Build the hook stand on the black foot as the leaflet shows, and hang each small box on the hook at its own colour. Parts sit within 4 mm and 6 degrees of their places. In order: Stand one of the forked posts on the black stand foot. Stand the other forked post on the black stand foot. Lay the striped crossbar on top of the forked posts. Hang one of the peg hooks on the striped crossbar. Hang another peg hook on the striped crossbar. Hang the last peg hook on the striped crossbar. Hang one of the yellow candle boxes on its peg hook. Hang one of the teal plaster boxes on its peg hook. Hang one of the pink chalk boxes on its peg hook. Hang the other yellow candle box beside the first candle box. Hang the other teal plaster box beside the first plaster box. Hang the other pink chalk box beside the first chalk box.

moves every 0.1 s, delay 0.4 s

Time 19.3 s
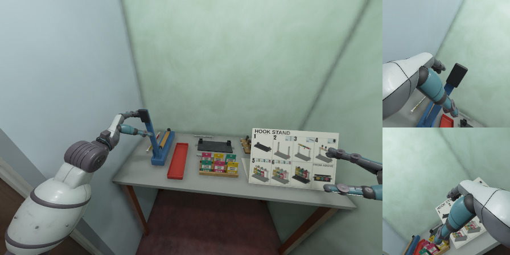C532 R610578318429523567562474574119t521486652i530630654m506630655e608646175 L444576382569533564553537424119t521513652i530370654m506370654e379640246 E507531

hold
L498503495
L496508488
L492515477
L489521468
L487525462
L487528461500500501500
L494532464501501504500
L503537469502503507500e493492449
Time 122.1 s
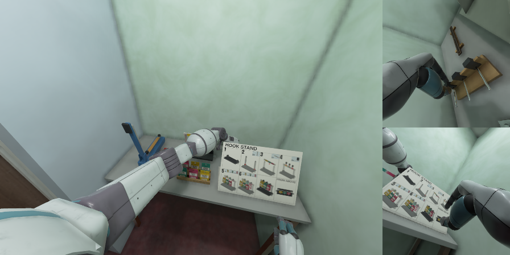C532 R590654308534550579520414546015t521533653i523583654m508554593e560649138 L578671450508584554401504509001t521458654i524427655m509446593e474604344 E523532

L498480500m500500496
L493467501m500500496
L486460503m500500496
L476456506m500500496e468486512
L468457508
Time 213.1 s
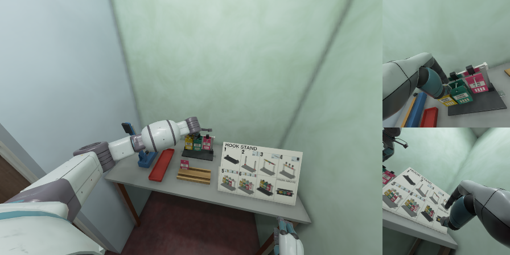C532 R590654308534550579520414546015t521533653i523583654m508554593e560649137 L507636436501597524502524403001t521457653i524427655m509446592e405595342 E523532

L495499493t500501500i500499500
L489498485499500499500t500504500i499496500
L482500476499500498500t500508500i499493500
L477504468499500497500i499493500
L474512464499499496500e462497479
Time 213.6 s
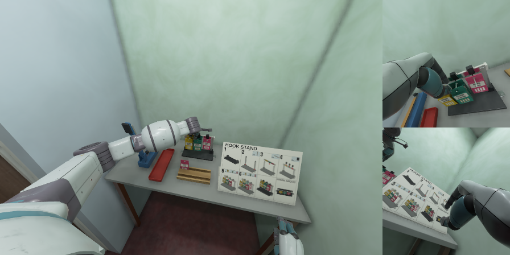C532 R590654308534550579520414546015t521533653i523583654m508554593e560649137 L507636436501597524502524403000t521457654i524427655m509446592e405595342 E523532

L474519464499499496500m499500501e462497477
L475524465499500496500e465498477
L476527467498500497500e468499477
L479525471499500497500e473498479
L482522475499500498500
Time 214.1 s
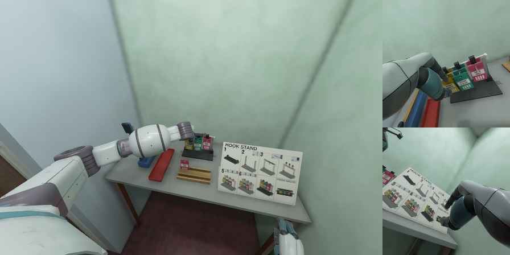C532 R590654308534550580520414546015t521533653i523583654m508554593e561649137 L498638423505597524503524403012t521464654i523419655m509446592e390594335 E523532

L488520482499500499500
L493515490
L497509496
hold
hold
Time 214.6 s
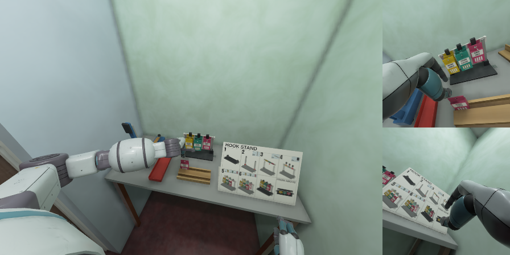C532 R590654308534550580520413546015t521533653i523583654m508554593e561649137 L487649407511597523505523403012t521465654i523419655m508446593e374593323 E523532

L500500500
hold
hold
L500505499t500495500i500505500
L500510498500499500500t501493500i501506500
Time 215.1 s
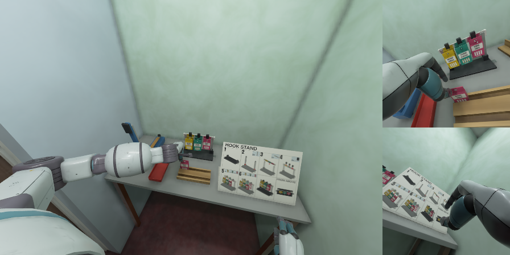C532 R590654308534550579520414546015t521533653i523583654m508554593e560649137 L484654403511597523505522403012t521465654i523419655m508446593e372594321 E523532

L500513498t500493500i501506500
L500511499t500494500i501506500
L500508499t500495500i501506500
L500505500t500494500i501506500
Lt500494500i501506500
Lt500494500i501506500
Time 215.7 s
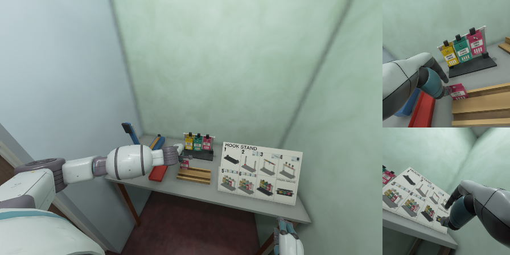C532 R590654308534550579520414546015t521533653i523583654m508554593e560649137 L484659403511597523506522403003t521458654i524425655m508446593e373595321 E523532

Lt500496498i500505498m500500499
Lt501493497i501508497m501500496
Lt501489496i501511496
Li502510496m500500496
L500498500m500500496
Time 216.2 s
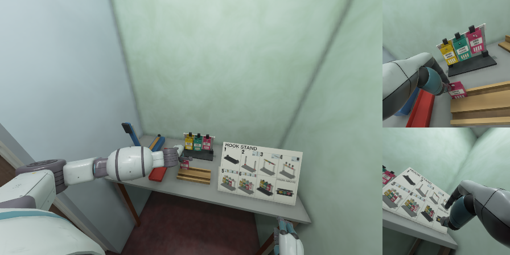C532 R590654308534550579520414546015t521533653i523583654m508554593e560649137 L484660403511597523506522403000t521451654i525432656m508446593e373596320 E523532

L500490500m500500496
L500480500m500500496
L502469501e497486505
L506462503i501511497m500500496e501486509
L518467513501500500500e513497514
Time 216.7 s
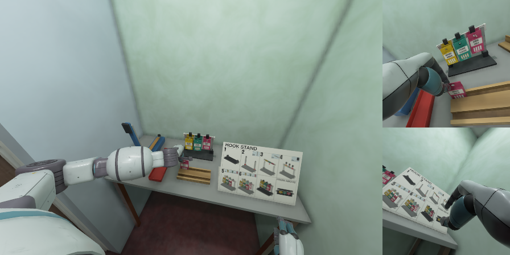C532 R590654308534550579520414546015t521533653i523583654m508554593e560649137 L484660402511597523506522403000t521450653i525433655m509445587e373596320 E523532

L532480521502501499500m500500496e528510520
L544489524503501499500e539517523
L549496522504501500500m500499498e545520522
L552498519504501499500e547519520
L550500518504501499500e546517518
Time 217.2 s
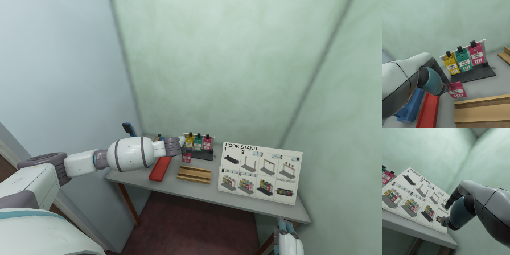C532 R590654308534550579520414546015t521533653i523583654m508554593e561649138 L489644407511596524506523403000t521451653i525433655m509445581e375592324 E523532

L541501521e541513515
L531501524503501500500e533508512
L518500523e521503509
L508502518501500499500e511501505
L501501510
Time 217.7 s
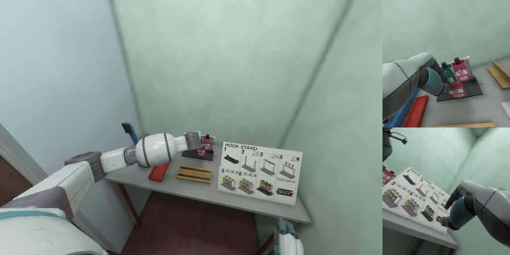C532 R590654308534550579520414546015t521533653i523583654m508554593e560649138 L515642418513595529504528404000t521451653i525433655m509444579e398601336 E523532

L500498504
hold
L500501500
hold
hold
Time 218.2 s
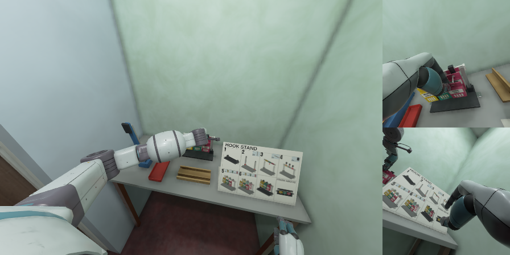C532 R590654308534550579520414546015t521533653i523583654m508554593e560649137 L522642427514594530504530405000t521451653i525433655m509444579e409603340 E523532

hold
L500500502498500499500
L501500505496499499500
L502500510495499499500
L503500512495499499500
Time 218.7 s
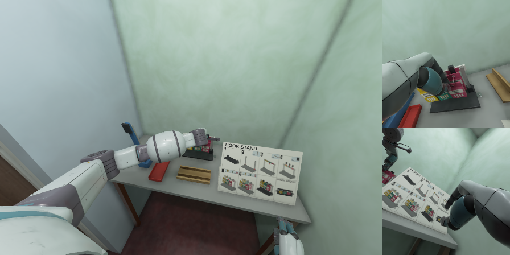C532 R590654308534550579520414546015t521533653i523583654m508554593e560649137 L522643427514594530504530405000t521451653i525433655m509444579e408603340 E523532

L502500511496500500500
L502500508496500501500
hold
hold
hold
